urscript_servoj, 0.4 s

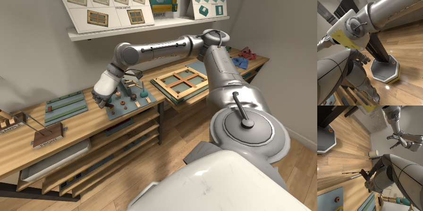R joints 80 68 -65 128 115 -45 -67, 533 -65 169, 42 31 -85, -60 80 0, 5, tips 16 37 134, 18 67 135, 7 48 68, -11 47 60. L joints 15 91 19 131 152 -105 -72, 306 362 218, 0 0 -100, 71 71 0, 104, tips 9 10 133, 25 -112 135, 6 -113 135, -11 -113 131. Torso joints 584. Base. Head -38 46. Camera 117 -47 504, 54 -43 -72, -62 -78 0
servoj([1.3996, 1.1910, -1.1418, 2.2310, 2.0044, -0.7849, -1.1667]) # right
rq_move(244) # right
set_thumb([0.016, 0.037, 0.134]) # right
set_index([0.018, 0.067, 0.135]) # right
set_middle([0.007, 0.048, 0.068]) # right
set_ring([-0.011, 0.047, 0.060]) # right
servoj([0.2557, 1.5962, 0.3266, 2.2918, 2.6589, -1.8250, -1.2555]) # left
rq_move(0) # left
set_thumb([0.009, 0.010, 0.133]) # left
set_index([0.025, -0.112, 0.135]) # left
set_middle([0.006, -0.113, 0.135]) # left
set_ring([-0.011, -0.113, 0.131]) # left
set_torso([0.584])
set_base([0.000, 0.000, 0.0000])
set_head([-0.6684, 0.8002])

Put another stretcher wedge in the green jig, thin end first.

servoj([1.3984, 1.1908, -1.1414, 2.2292, 2.0059, -0.7852, -1.1693]) # right
rq_move(255) # right
set_thumb([0.018, 0.052, 0.129]) # right
set_index([0.020, 0.052, 0.130]) # right
set_ring([-0.011, 0.046, 0.061]) # right
servoj([0.2610, 1.5969, 0.3204, 2.2914, 2.6580, -1.8243, -1.2554]) # left
set_base([-0.027, -0.103, 0.0481])
